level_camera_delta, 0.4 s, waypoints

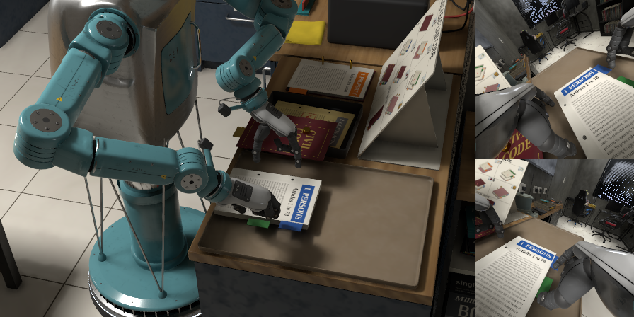R -15 1081 1151, 12 91 39, 96 0 -29, 36, tips 15 12 124, 16 83 126, 7 44 74. L 33 1081 1322, -5 98 -17, -96 0 27, 55, tips 15 1 124, 15 -95 125, 6 -44 75. Base. Camera 1143, -3 63 78, 100 5 0

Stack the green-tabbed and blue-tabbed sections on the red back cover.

R496538501500500500499t500500500i500500500m500500500 L499538496500500500499t500500500i500500500m500500500 B500500500
